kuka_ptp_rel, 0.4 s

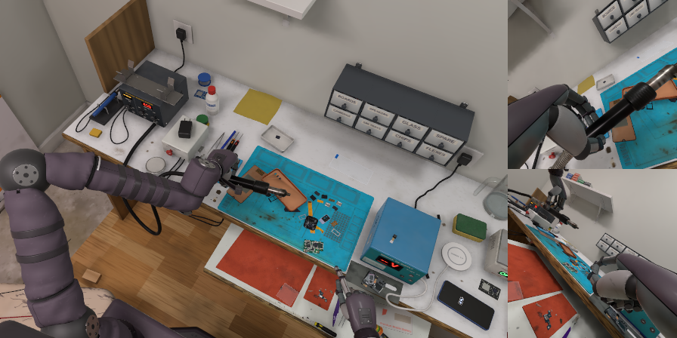R joints -68 -64 -97 139 -70 2 -27, 492 -333 811, 50 30 -81, 70 41 58, 0, tips 35 89 106, 29 117 140, 6 32 67, -9 29 61, -21 30 56. L joints 33 33 54 126 -113 51 101, 620 113 921, 14 0 -99, -98 -12 -14, 24, tips 16 -22 139, 20 -60 141, 4 -60 141, -12 -60 135, -27 -56 121. Torso joints 440. Camera 75 -186 1932, 51 21 -84, 46 -89 6

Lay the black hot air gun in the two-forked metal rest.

R: PTP_REL {A1 0.05, A2 -0.03, A3 0.13, A4 0.00, A5 0.02, A6 0.10, A7 0.04}
L: PTP_REL {A1 12.80, A2 -10.23, A3 3.28, A4 0.93, A5 5.65, A6 -12.75, A7 -11.20}
L: GRIP(8.9)
L: SET_thumb({thumb_x -1.1, thumb_y -0.3, thumb_z -0.1})
L: SET_ring({ring_x -0.2, ring_y 1.0, ring_z -0.4})
